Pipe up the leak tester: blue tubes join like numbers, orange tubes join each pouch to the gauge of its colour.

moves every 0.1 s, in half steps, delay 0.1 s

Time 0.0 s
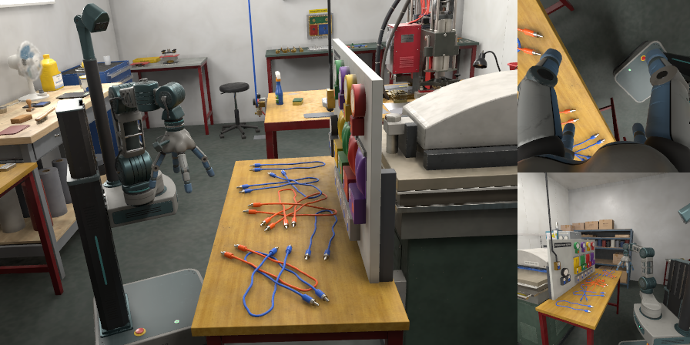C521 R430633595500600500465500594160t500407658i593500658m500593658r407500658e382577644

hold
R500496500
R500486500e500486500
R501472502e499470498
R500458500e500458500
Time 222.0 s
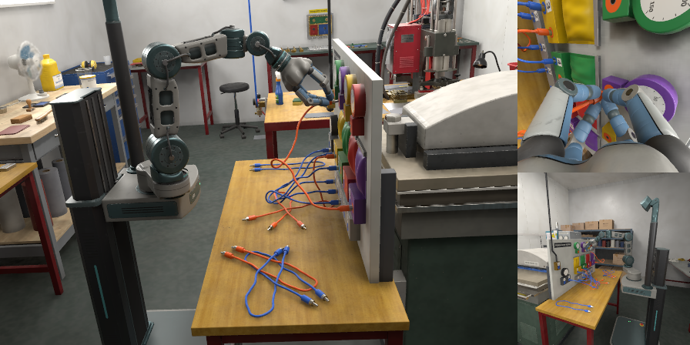C521 R546579604575566497544446428007t500480655i510500657m500507657r481500656e429541585

R516500499t500515492i471500480m500472480r524498486
R515502502t500518491i468500477m500469477r527500483
hold
hold
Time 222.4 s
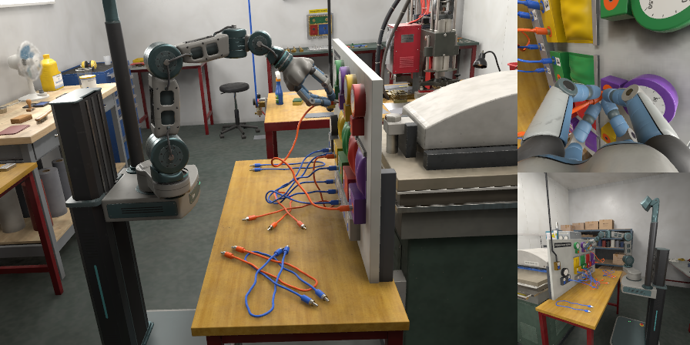C521 R547579603575566497544447428007t500480655i510500657m500507657r481500656e430541586

Rt500517491m500470477
hold
hold
R507496502t500521487i463500470m500464470r533500477
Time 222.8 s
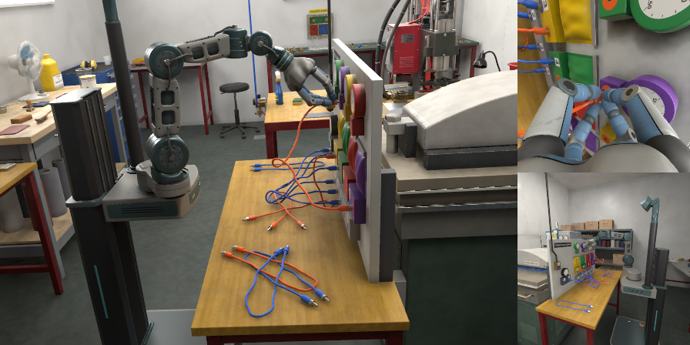C521 R547580603575566497544446428007t500481655i510500657m500507657r481500656e431541586

R508494504t500532476i451500448m500452448r546500458
R509494503t500535474i449500443m500450442r549500453
R511498503t500534474i449500442m500451442r549500453
R513498502t500532476
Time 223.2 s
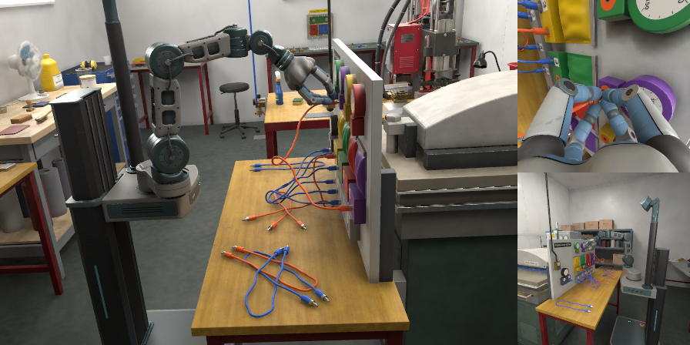C521 R548579603575567497544447428003t500483654i510500657m500505656r484500654e431541586

R515498502
R517498501
R519500500501500496500
R520500502
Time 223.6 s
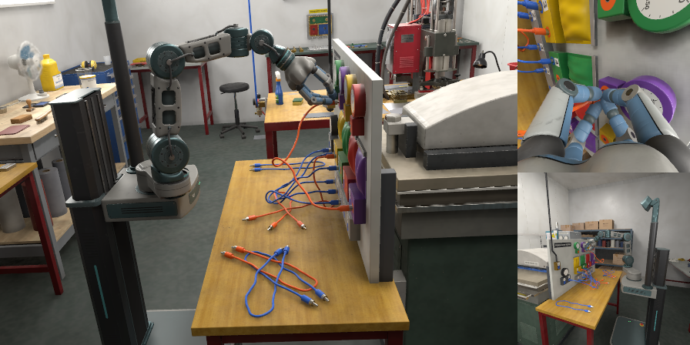C521 R548579603574567497545447428003t500483654i510500657m500505656r484500654e432541587

R521498502
R523498501
R525498501
Rt500533475i447500441m500460452
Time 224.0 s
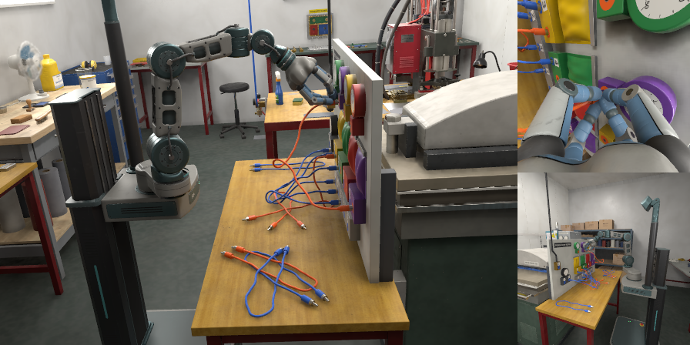C521 R549579603574567496544447428000t500482654i511500658m500498652r484500654e433541587

Rt500537473i455500447m500474469r537500462
R507504502t500538472m500475471r536500463
Rt500501502i502500504m500520516r491500508
hold
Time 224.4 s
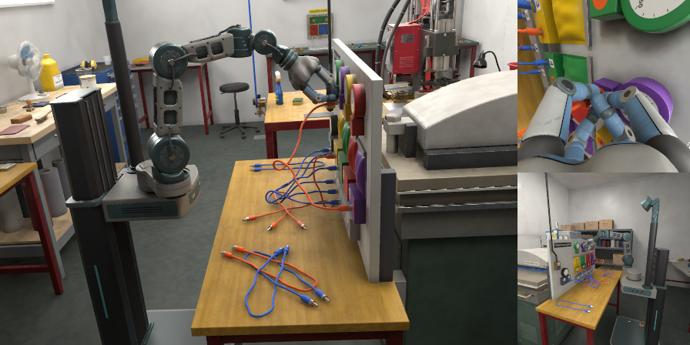C521 R551579603575566497544446428000t500478656i503500654m500486642r492500650e434541587

Ri502500503r492500507
R506504500t500506500m500519513r496500505
Rt500507499r497500504
Rt500508499
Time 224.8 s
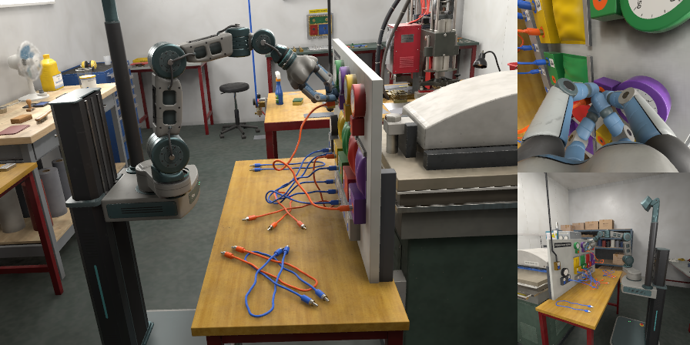C521 R550578603575566497543446428000t500477659i505500657m500487645r491500654e433541587

Rt500509498r498500503
Rt500510498i501500500
Rt500510498r499500503
R504508501t500511497r499500502
R486508502t500512497r500500502
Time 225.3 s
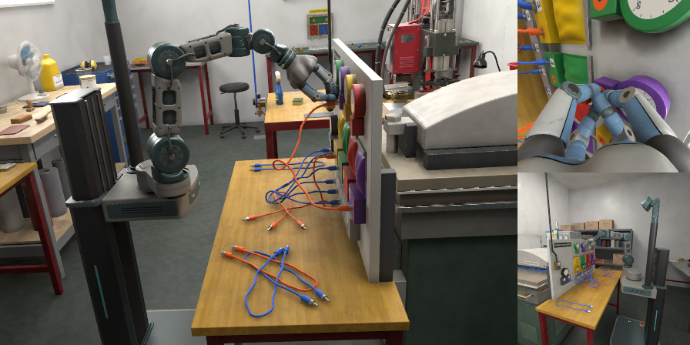C521 R550578603576565497543446428000t500480661i507500658m500488646r492500656e432541587

R463508503t500512497m500518511r501500501
R438508503t500512497
R428508504t500513494i490500494m500511506r506500496
R428504504t500510495i490500495m500510506r507500496
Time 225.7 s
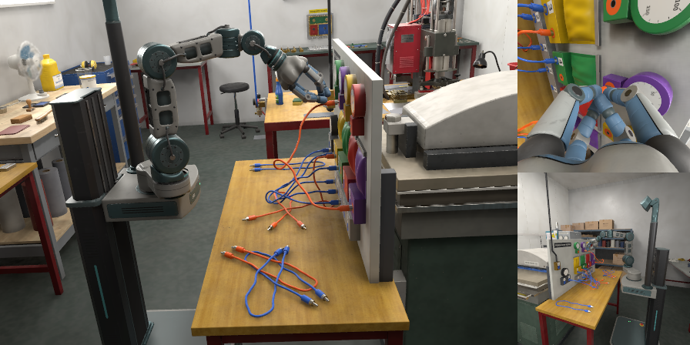C521 R539578604576565497543446428000t500484661i512500660m500494649r487500659e423541583

R434500502
R446500500m500509506r508500496
R464500499t500508496i489500495m500510506
R483500499
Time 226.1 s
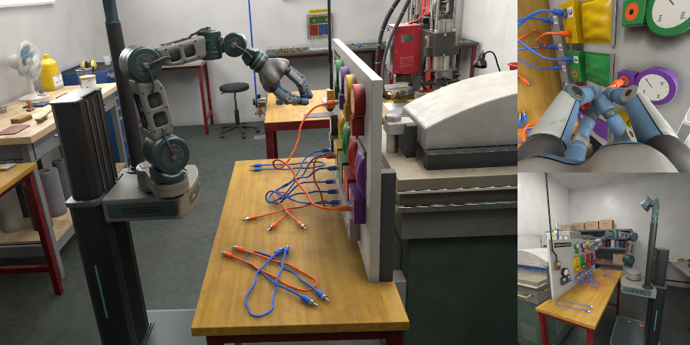C521 R528578604576565497543446428000t500484660i512500660m500494648r488500659e416541578

hold
Rt500507497m500510506r509500496
hold
R503498501t500506497i490500495m500511506r508500496
R508498500t500500498i498500496m500518507r501500497
R515496500t500491499i508500497m500529508r492500498
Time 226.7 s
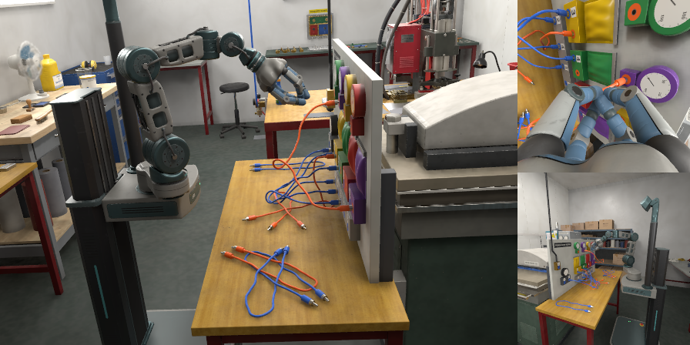C521 R527578604576565497544446428000t500485660i512500660m500495648r488500659e415541578

R523496499499502498500t500486499i514500497m500534508r487500498
R527496500501502496500r489500499
R531494499501500496500t500494500m500513502
R530494497501500496500t500499499i504500500m500504501
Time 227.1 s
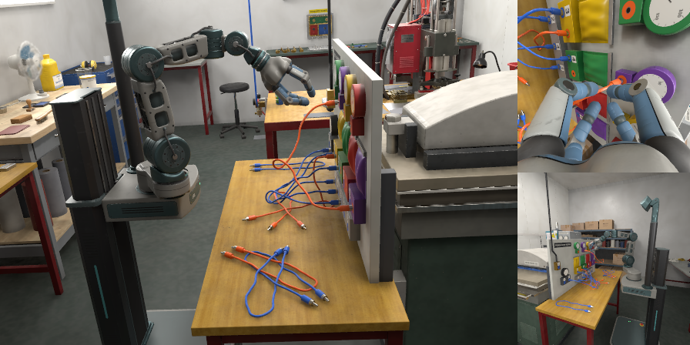C521 R532577604576565496542446427032t500473659i522500657m500524655r478500657e418541579

R531496499t500501499
R532496501499500496500i501500501m500499501
R531498499t500501500
R530502497501500497500t500501500
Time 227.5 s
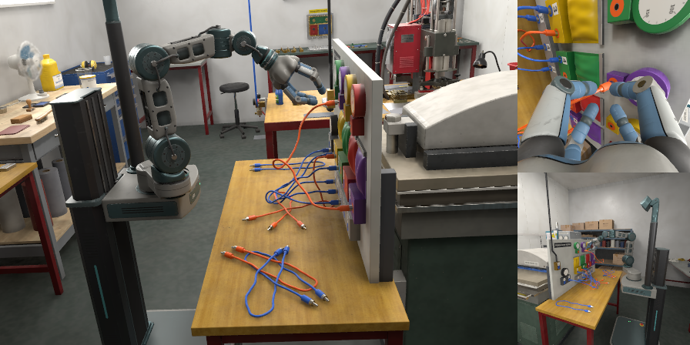C521 R538576604578563496541445427037t500472658i526500657m500528656r474500657e422541582

R530508497
R529512497
R523514501t500501500m500499501
R518514498
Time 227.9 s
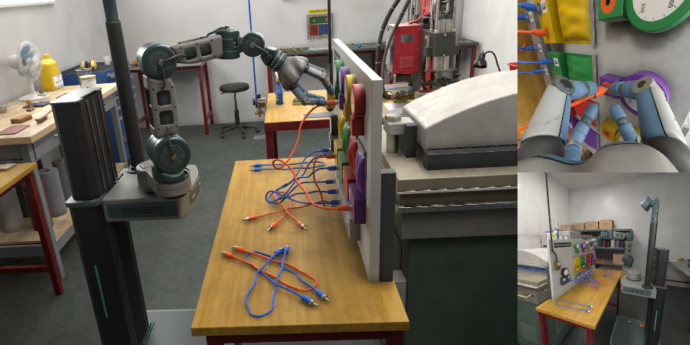C521 R545578603578562497541445427035t500473658i526500657m500527657r474500657e426541584

R513512500
R508508500m500499500
hold
R504502499
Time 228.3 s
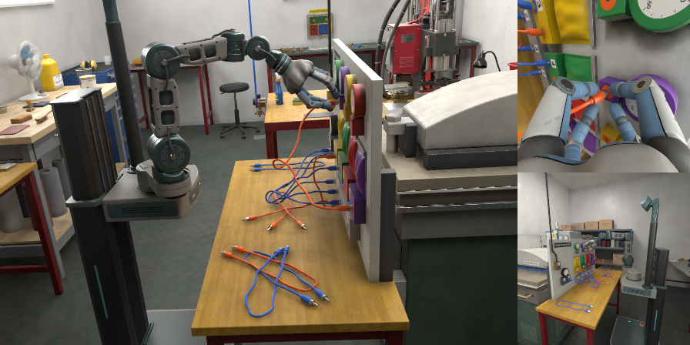C521 R547580603578562497541445427033t500474658i526500657m500526657r474500657e428541585

Rt500504499i498500500m500498500r501500500
Rt500506499i496500500m500496500r504500500
R502502499t500506500
Rt500505500i496500500m500496500r504500500
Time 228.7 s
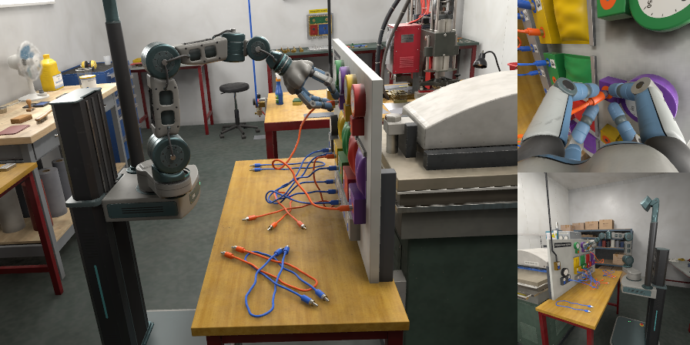C521 R548580603578562497541445427026t500478657i523500657m500523657r476500657e429541585

Rt500499500i496500500m500496500r499500500
Rm500496501
Ri496500500m500496500
Ri496500501m500496501
Rm500495500
Ri496500500m500495500
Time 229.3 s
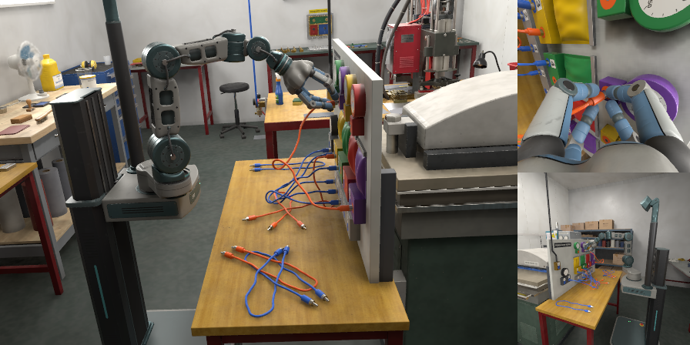C521 R548580603578562497541445427021t500477658i517500657m500517657r475500658e429541585

Ri495500500m500494500
Ri494500500m500494500
Ri495500500m500495500
Ri494500500m500494500
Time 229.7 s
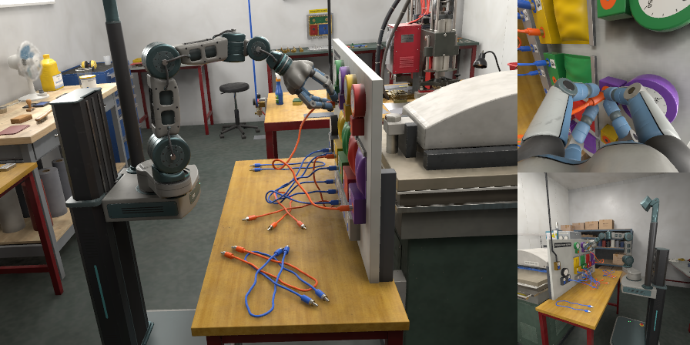C521 R548580603578562497541445427015t500477658i513500658m500511658r475500658e429541585

Rt500503499i495500497m500494497r504500499
Rt500519490i471500479m500470479r529500484
Rt500533478i454500456m500454455r547500464
Rt500538470i448500441m500448439r552500450
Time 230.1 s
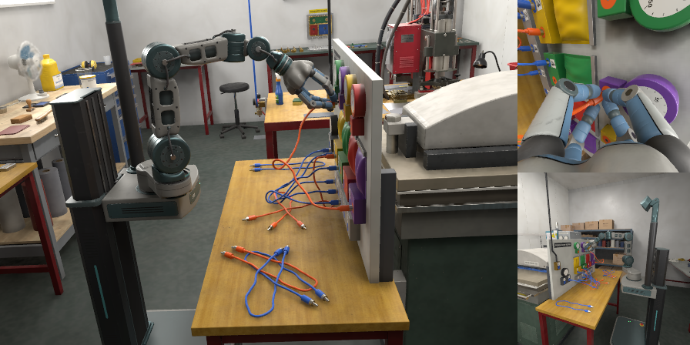C521 R548580603578562497541445427009t500480656i509500657m500508658r479500656e429541585

Rt500536472i450500443m500449440r550500452
Rt500535473
Rt500532477i453500449m500452447r547500458
Rt500528481i457500458m500456456r542500466
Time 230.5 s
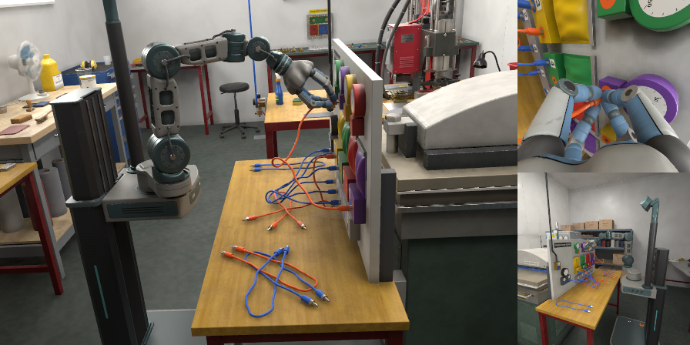C521 R548580603578562497540445427007t500482655i508500656m500508657r480500656e429541585

Rt500525484i460500464m500459462r539500471
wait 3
R501496502
R503494503
R505494503
R509496501t500528481i456500457m500455455r543500464
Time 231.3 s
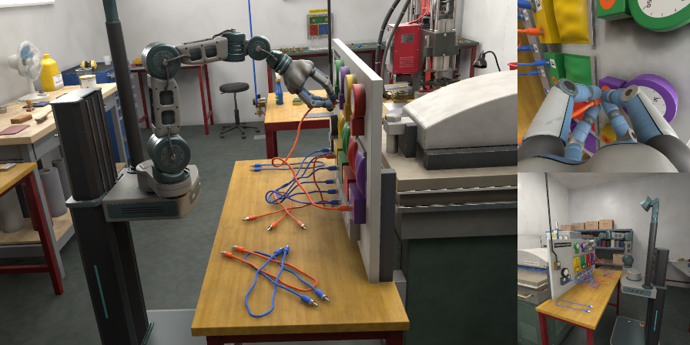C521 R548580603578562496541445427007t500482655i508500657m500508657r480500656e429541585

R511498503499500498500t500532477i453500450m500452448r547500458
R513498502t500535474i451500443m500450441r550500452
R517498501
R519500500
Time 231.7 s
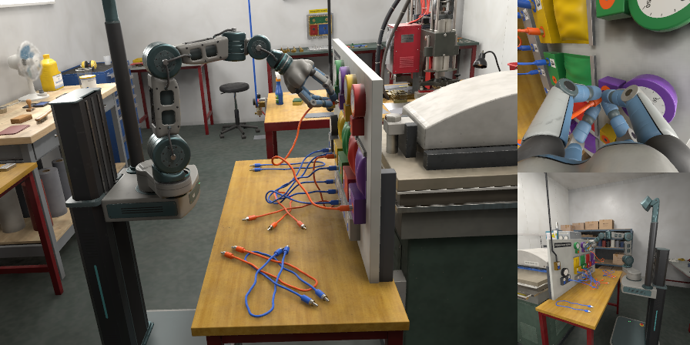C521 R548580603578563496541445427006t500482655i508500656m500507657r480500656e430541586

R521500502i451500444
R523500501
R527502500
R528502502
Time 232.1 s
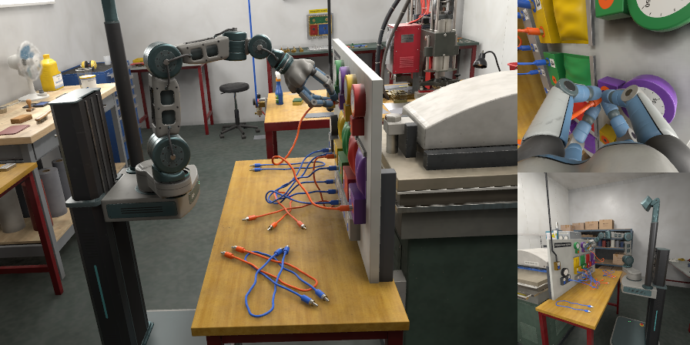C521 R549580603577563496541445427006t500482655i508500656m500507657r480500656e431541586

R528502502
hold
hold
hold
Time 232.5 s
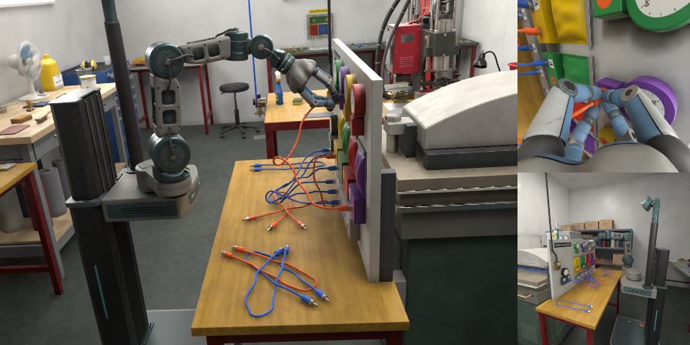C521 R550580603578563496541445427006t500482655i508500656m500507657r480500656e432541587

R511500501
R503500501
R498500501
R496500501
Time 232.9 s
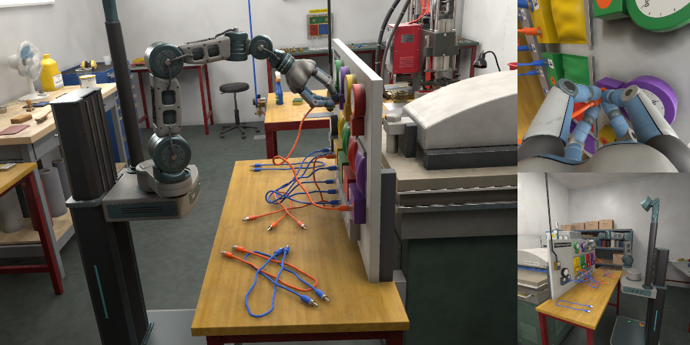C521 R549580603578562496541445427006t500482655i508500656m500507657r480500656e431541586

R496500501
hold
hold
Rt500519488i469500476m500468475r530500480
Rt500499500i501500500m500499500r501500500
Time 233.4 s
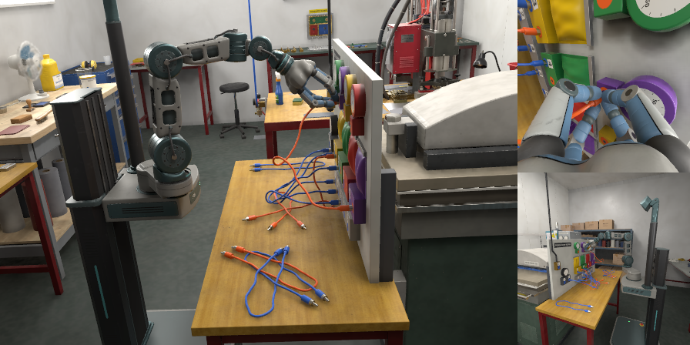C521 R549580603579562496540444427006t500482655i508500656m500507657r480500656e430541586

Rt500498500i502500500m500502500r498500500
Rt500497500i503500500m500503500r497500500
Ri501500499m500502499
hold
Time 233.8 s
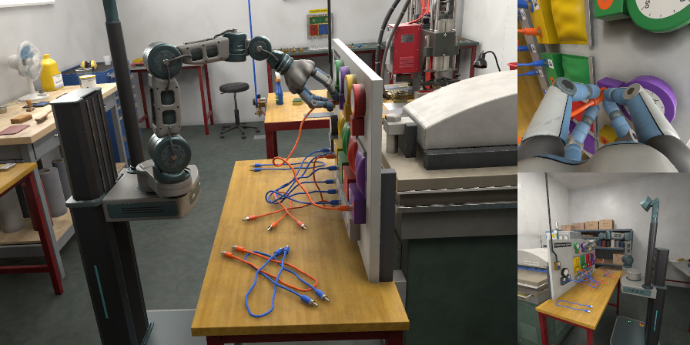C521 R549580603579562496540444427014t500478655i512500657m500511658r475500656e430541586

hold
Rr501500499
R492498500t500493501i513500500m500514500r494500500
R477496501501500502500t500489502i514500501m500515500r492500501
R454494502502502506500m500514500r490500501
R432494502503504510500t500499501i507500500r498500501
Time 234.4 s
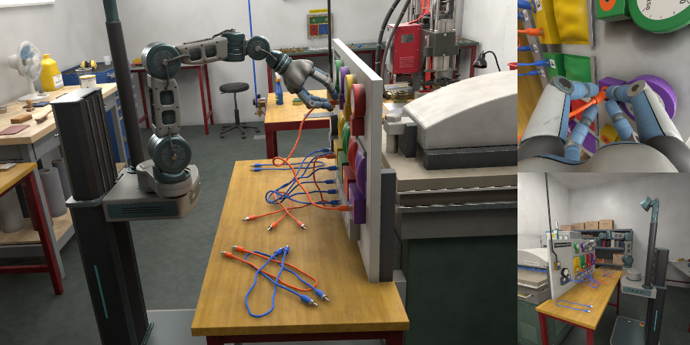C521 R547580603578562496541445427029t500473656i520500657m500520657r471500656e428541585

R409496505504504511500t500497501i510500500m500510500r495500501
R393496506505506515500r499500500
R385498507503508518500r498500500e458504461
R383500507504508520500t500498500
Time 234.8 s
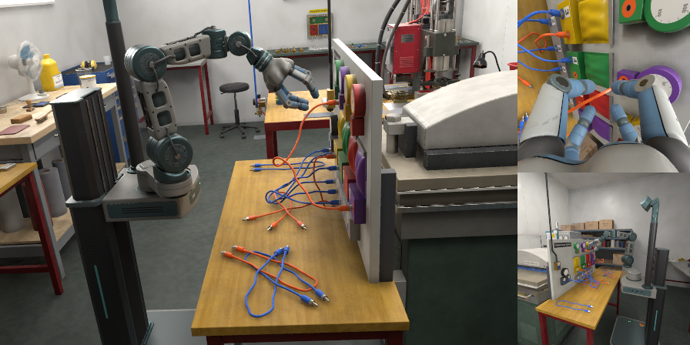C521 R529579604573568496542450425045t500468657i531500657m500531657r466500658e418541579

R382504503505510522500
R385514500507512521500i501500500
R391532498507516523500
R397552492507522523500e481498485
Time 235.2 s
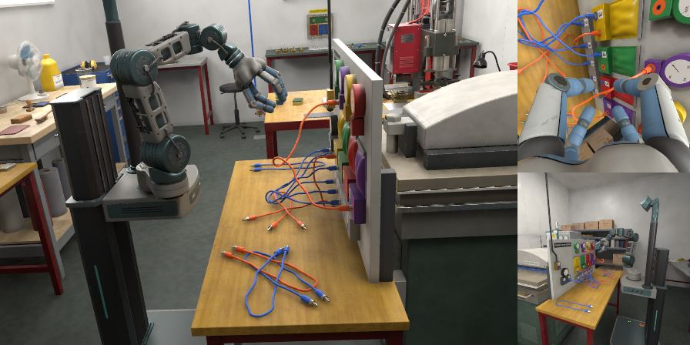C521 R504580605564577494543458420050t500466657i534500657m500534657r465500657e413543570

R412572487507528523500e469498489
R431592482507530521500e478504482
R454604479508532519500
R474612477507532517500
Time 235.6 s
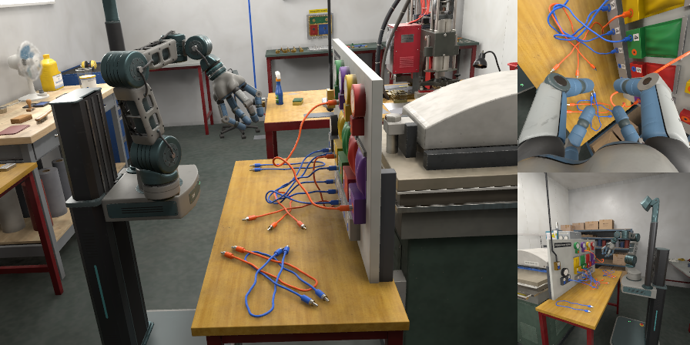C521 R485594602551585488533468411050t500466657i535500657m500534657r465500657e408543565

R488612474506534513500
R498614473505534509500
R509612474502536508500e500484554
R519610475500536506500e518474591
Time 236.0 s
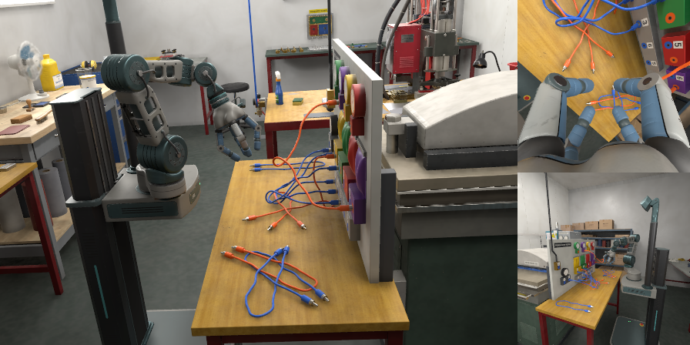C521 R482619597539590480512474404050t500466657i535500657m500534657r465500657e409544564

R533608479499538504500e555480604
R552604480496538501500e595498598
R568596483493538498500e618516591
R577582486490536495500e629530584
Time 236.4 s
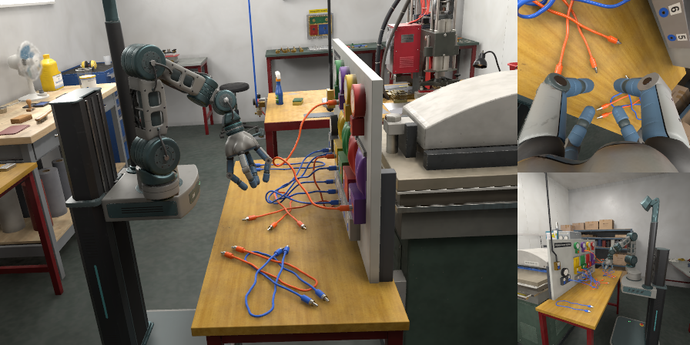C521 R490644591527591467483471406050t500466657i535500657m500534657r465500657e428542589

R579564490487532493500
R574546494487524493500
R562530497489518493500
R546518498492512494500
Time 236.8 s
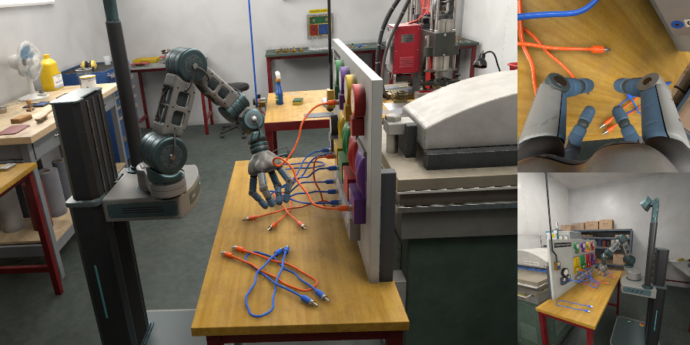C521 R504657589521587455463464414050t500466657i535500657m500534657r465500657e449549602

R529510499494506495500
hold
R504500501
hold
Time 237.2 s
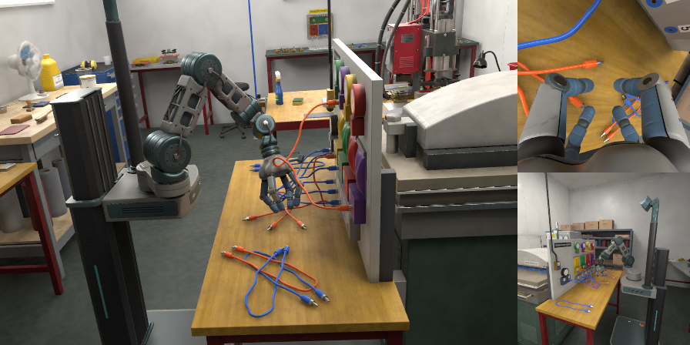C521 R509659588520585451458462417050t500466657i535500657m500534657r465500657e453552604

hold
hold
R511500501492500496500m500499500
R526502502485498492500t500507497i488500496m500488496r511500496
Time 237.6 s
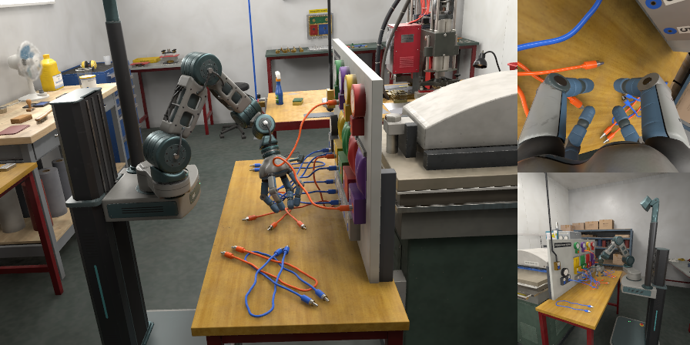C521 R509659588521585451458462417050t500466657i535500657m500534657r465500657e453552604

R541508504478496490500t500503500i497500500m500497500r503500500
R547514502474496489500t500510496i484500494m500484494r516500494
R540528500476496491500t500499502i503500502m500503502r498500502
R528542502483496493500r497500502
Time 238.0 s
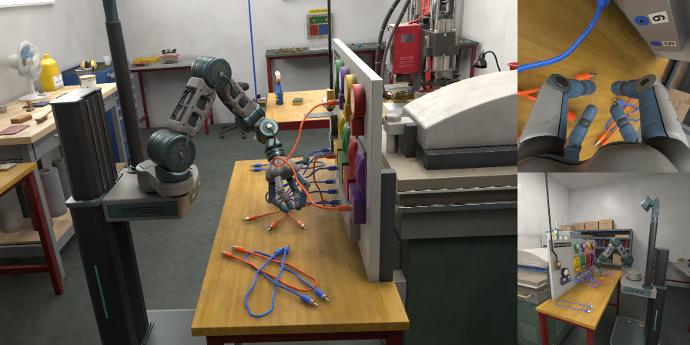C521 R517660588527575440457454422038t500470656i528500656m500528656r472500656e461557613

R513546500492498494500m500508503
R504544501
R500534500t500499500
R500522500
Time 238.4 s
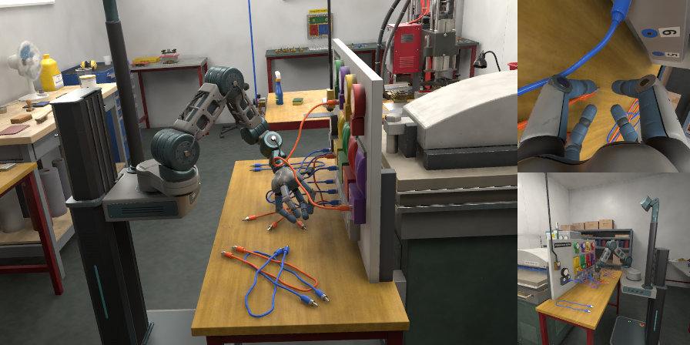C521 R521670589530569435456449426043t500469658i531500658m500531657r469500658e469567622

R498512501
hold
Rt500499500
Rr499500500
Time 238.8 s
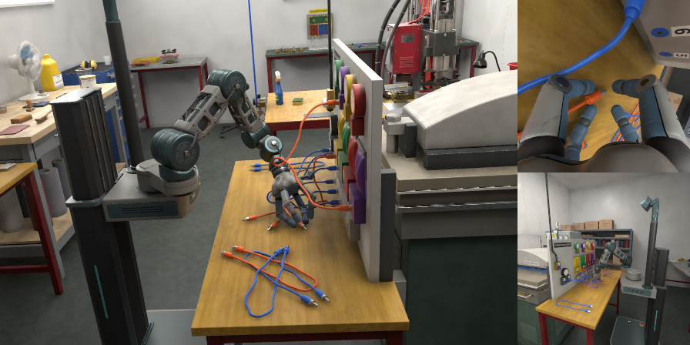C521 R521672589531570435456450425043t500469657i531500658m500531657r470500657e470568622

R500500500498498501500
R499502498498488501500r498500500
R497504499499478503500t500504500i495500500m500495500r504500500
R497506497t500504500
R499508496500494500500t500504500i494500500m500495500r504500500
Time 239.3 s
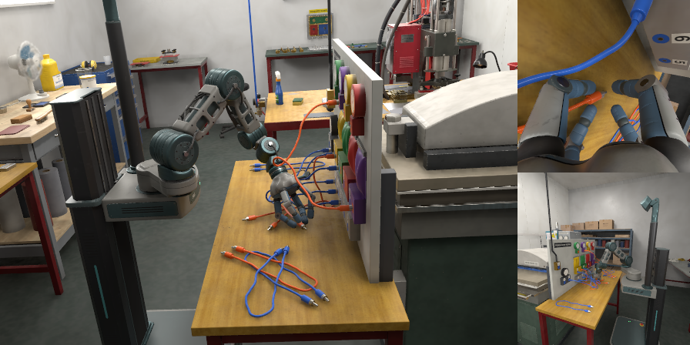C521 R521672589536570438464449422040t500471657i530500658m500530657r471500657e468567622

R502510499500498500500t500504500i494500500m500495500r504500500
R499510498t500503501i495500500m500495500r504500501
R499510498t500503501i494500500m500495500
Rt500497501i494500500m500495500r497500501
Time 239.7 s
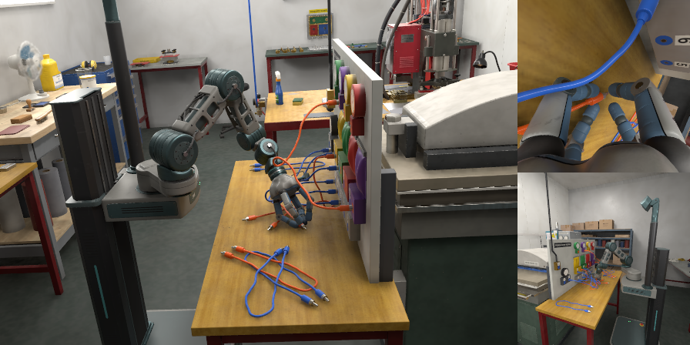C521 R521673589537569438465449421027t500478657i523500658m500524657r478500657e468568621

Ri494500500m500495500
Ri494500500m500495500
R499506498i494500500m500495500
Ri494500500m500495500
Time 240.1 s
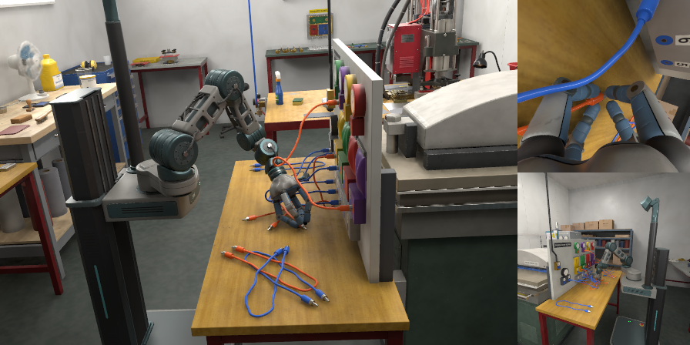C521 R521674589537569438465449422022t500478656i516500658m500518658r478500656e468568622

Ri494500500m500495500
Ri494500500m500495500
Ri494500500m500495500
Ri494500499m500494499
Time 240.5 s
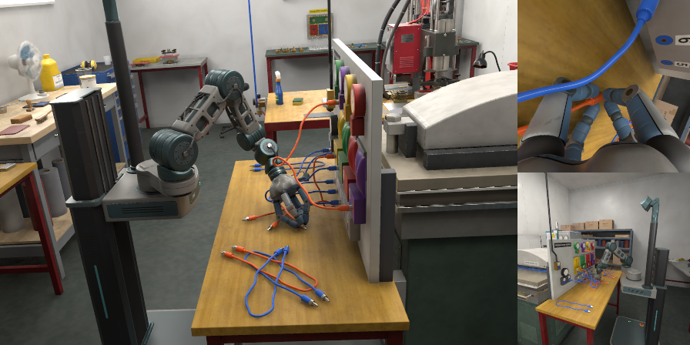C521 R521674589537569438465449422017t500478656i510500658m500513658r478500656e468568622

Ri493500499m500494499
R499504498i492500498m500493499
Rm500492498
R499502498i493500498m500491498
